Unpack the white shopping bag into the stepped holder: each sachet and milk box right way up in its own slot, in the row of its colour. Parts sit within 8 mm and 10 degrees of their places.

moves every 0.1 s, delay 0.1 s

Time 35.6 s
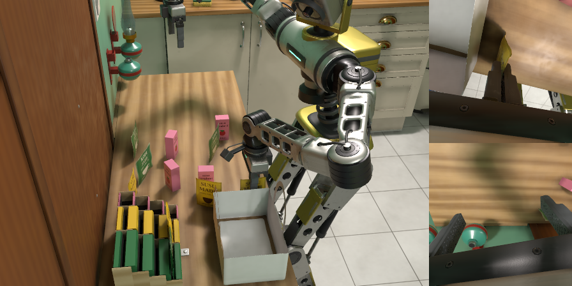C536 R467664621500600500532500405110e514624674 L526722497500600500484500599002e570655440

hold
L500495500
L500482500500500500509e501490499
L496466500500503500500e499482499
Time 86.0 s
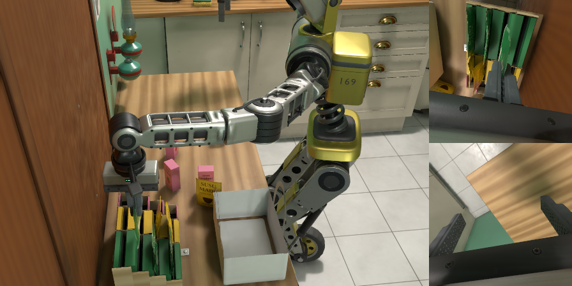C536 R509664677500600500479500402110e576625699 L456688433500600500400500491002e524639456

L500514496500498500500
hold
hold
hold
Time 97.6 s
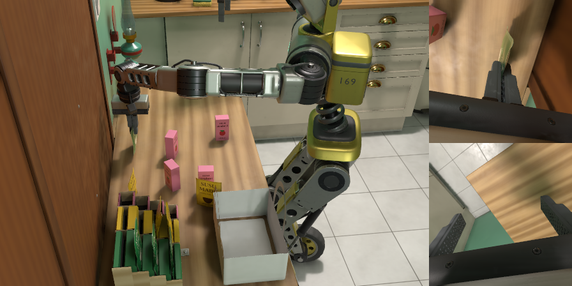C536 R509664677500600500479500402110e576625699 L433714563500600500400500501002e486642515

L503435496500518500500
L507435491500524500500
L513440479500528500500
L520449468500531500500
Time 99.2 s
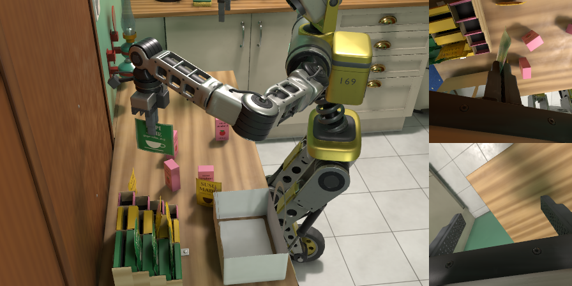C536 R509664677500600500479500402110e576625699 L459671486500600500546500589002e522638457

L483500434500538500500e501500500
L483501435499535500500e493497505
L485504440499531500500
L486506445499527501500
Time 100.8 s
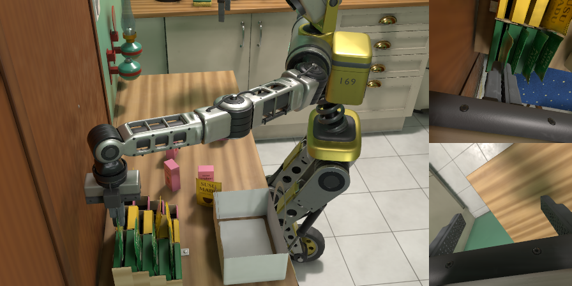C536 R509664677500600500479500402110e576625698 L446690432500600500599500510002e509642467

L500501502493500498500
L500504503487500498500
L500508503491500499500
L500513502
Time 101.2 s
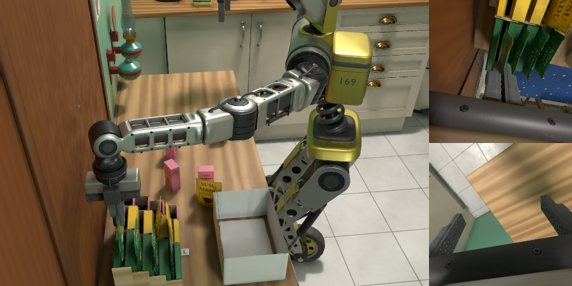C536 R509664677500600500479500402110e576625698 L446691433502599489599500510002e513642463

L500512503501500500500
L500509504502500500500
L499511501505500500500
L498514497508500498500
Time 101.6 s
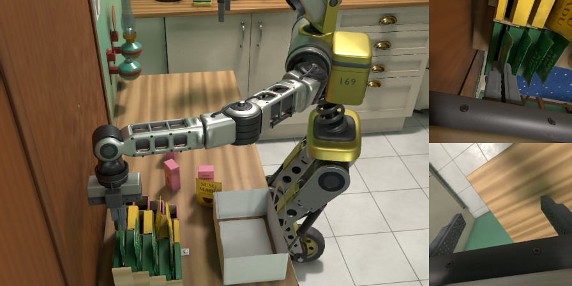C536 R509664677500600500479500402110e576625698 L446696434502599490599499510002e512644464

L499514495507500498500
L499512497505500499500
L500508498503500499500
hold
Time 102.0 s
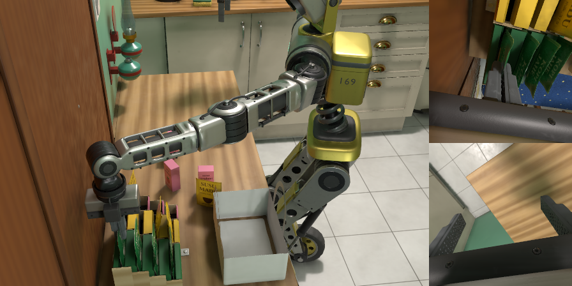C536 R509664677500600500479500402110e576625699 L445702432504600500599496510002e503648472

hold
hold
hold
hold
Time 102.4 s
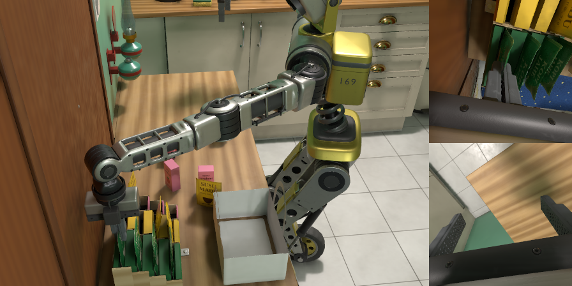C536 R509664677500600500479500402110e576625699 L445702432505600500599495510002e502648473

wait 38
L500500500500500500519
hold
hold
hold
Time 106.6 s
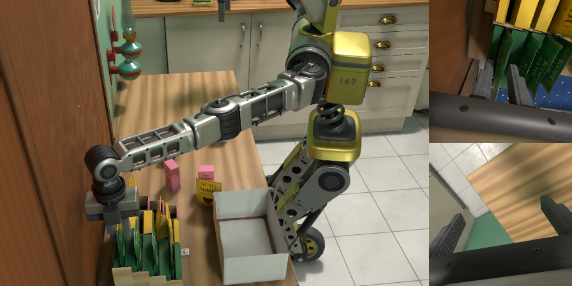C536 R509664677500600500479500402110e576625698 L445702432505600500599495510021e502648473

L500499500
L500490500e493497510
L500478500e494491508
L499463501500500502500e502481500
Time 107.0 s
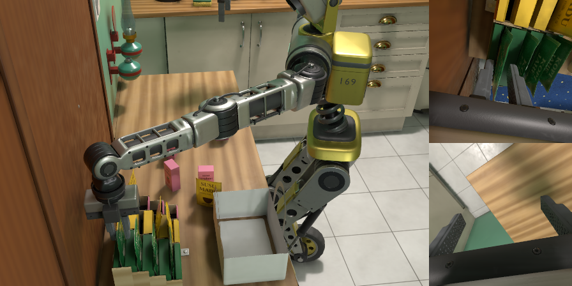C536 R509664677500600500479500402110e576625698 L445697432505600500599495510021e501646475

L501455501500500503500e510475489
L504468504500500502500e524478477
L508488509
L510498512
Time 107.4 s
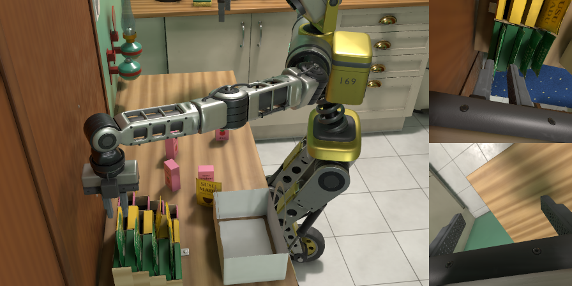C536 R509664677500600500479500402110e576624699 L447684434502600500599498510021e510638467

L510498512501500501500
L509497513
L509496513500500501500
L512498515
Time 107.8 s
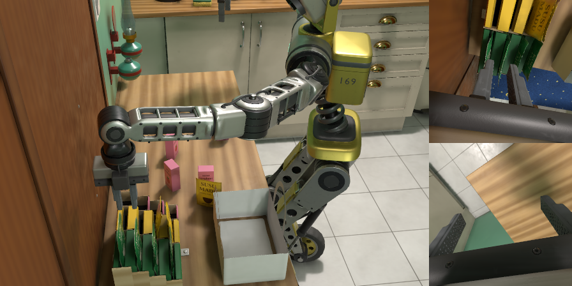C536 R509664677500600500479500402110e576624699 L451683440500600500599500510021e520638459

L519504524
L525509532
L526518533
L523530529
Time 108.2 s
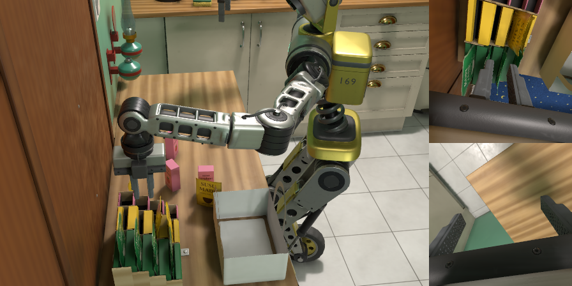C536 R509664677500600500479500402110e576624699 L461687452500600500599500511021e532645452

L516533520
L508529510
L502518503
hold
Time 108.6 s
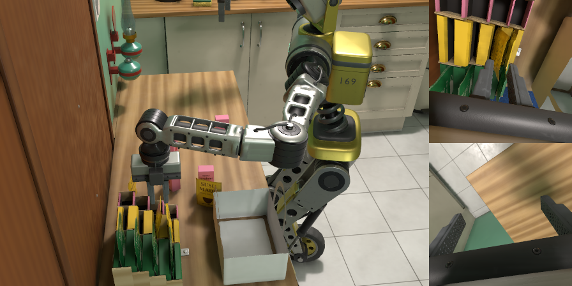C536 R509664677500600500479500402110e576624699 L465699458500600500599500511021e537649450

L500501500
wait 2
L500504500
L501510501
L499512501
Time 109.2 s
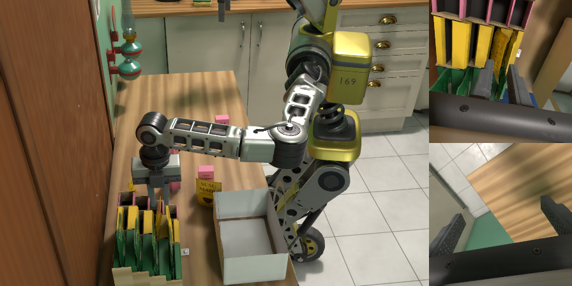C536 R509664677500600500479500402110e576624699 L465700458500600500599500510021e537649449

L495509500
L492506499
L490504499
L492506500
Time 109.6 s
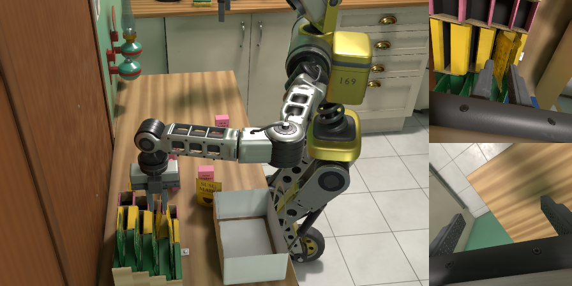C536 R509664677500600500479500402110e576624699 L463704458500600500599500510021e534648451

L497510500
L500513500
L500513500
L500509500
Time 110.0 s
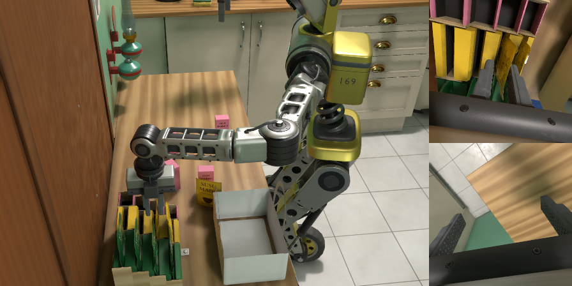C536 R509664677500600500479500402110e576624699 L462709458500600500599500510021e533648451

L500504500
hold
hold
L500500500500500500497
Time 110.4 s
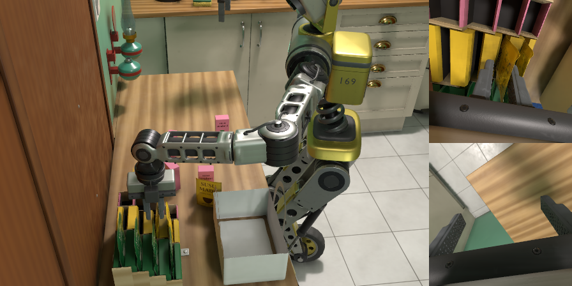C536 R509664677500600500479500402110e576624699 L462710458500600500599500510021e533649451

hold
L500499500500500500497
hold
L500500500500500500497
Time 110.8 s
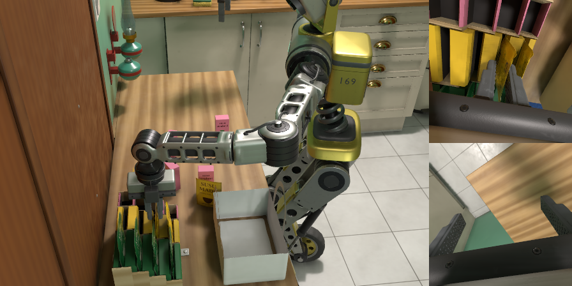C536 R509664677500600500479500402110e576624699 L462710458500600500599500510015e533649451

hold
L500500500500500500497
hold
L500500500500500500497
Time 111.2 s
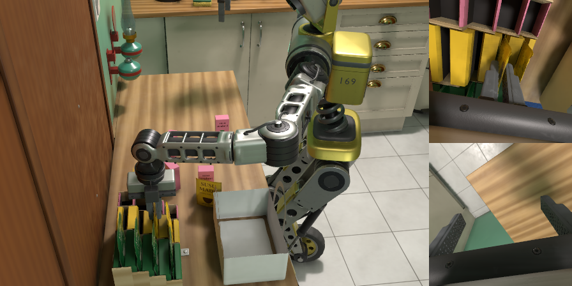C536 R509664677500600500479500402110e576624699 L462710458500600500599500510008e533649451

hold
hold
hold
L499492499
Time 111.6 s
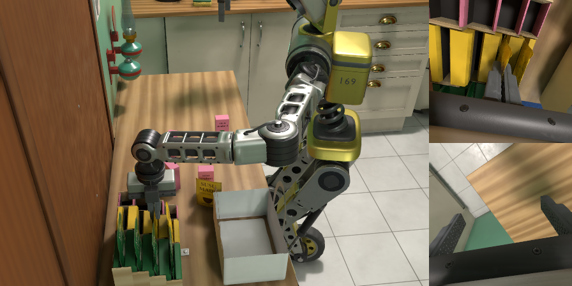C536 R509664677500600500479500402110e576624699 L462710458500600500599500510002e533649451

L499485499500500500496
L499489500
L500496500
L500500500500500500509
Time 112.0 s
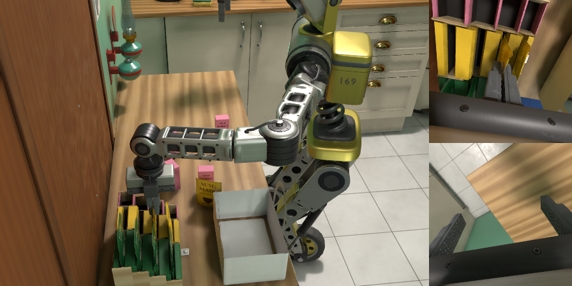C536 R509664677500600500479500402110e576624699 L461706458500600500599500510002e533648451

L500500500
hold
hold
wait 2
L500504500500500497500
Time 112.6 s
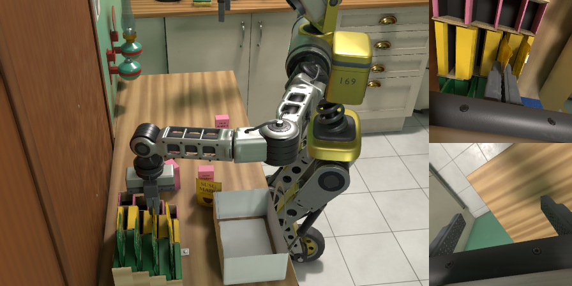C536 R509664677500600500479500402110e576624699 L461706458500600500599500510002e533648451

L499507500500499495500
L499509500500499495500
L499510500500500496500
hold
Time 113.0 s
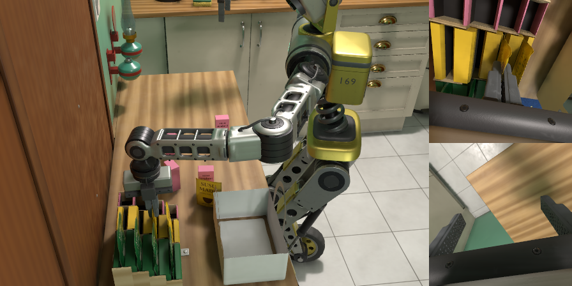C536 R509664677500600500479500402110e576624699 L461709457507600500599493511002e529647453

hold
L500500500
hold
L500500500500500500525
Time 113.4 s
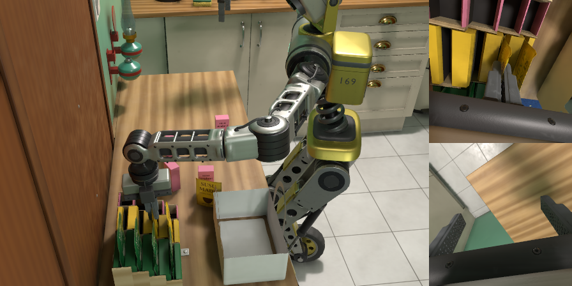C536 R509664677500600500479500402110e576624699 L461710458507600500599493511002e528647453

hold
hold
hold
L500499500
L500489500
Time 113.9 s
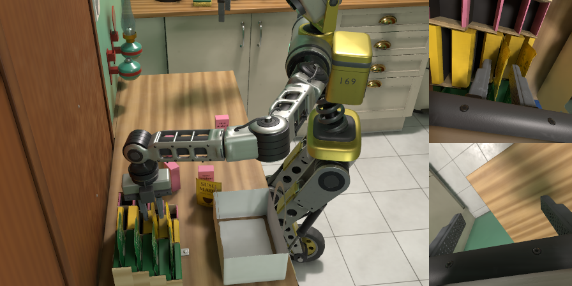C536 R509664677500600500479500402110e576624699 L461710458507600500599493511027e528647453

L500476500500498500500
L501461501500490500500
L503454505500481501500
L515466517500473502500
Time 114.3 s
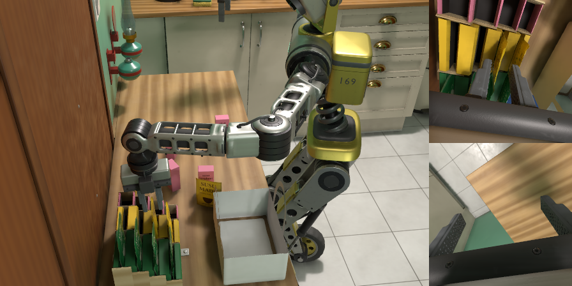C536 R509664677500600500479500402110e576624699 L461697458507600501597493522027e530645452

L527485530499468501500
L532503535499466501500
L533516537499466502500
L534522538499466502500
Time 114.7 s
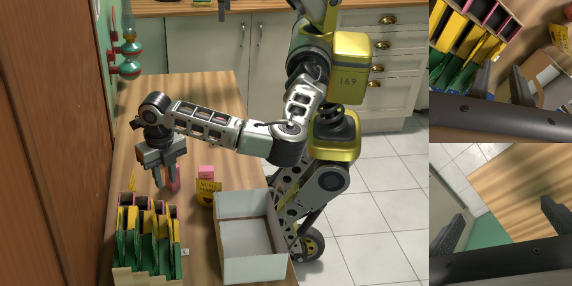C536 R509664677500600500479500402110e576624699 L472693471503600502576497565027e540651448

Re501500500 L535523539499466501500e520516496
L536524539500470500500
L534522537500476501500
L528518529500485500500
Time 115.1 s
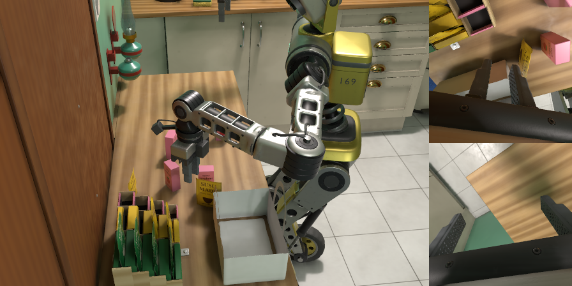C536 R509664677500600500479500402110e576624698 L488702487500600501538500592027e548656447

L519512521500493499500
L510507511
hold
L501500500501500500500
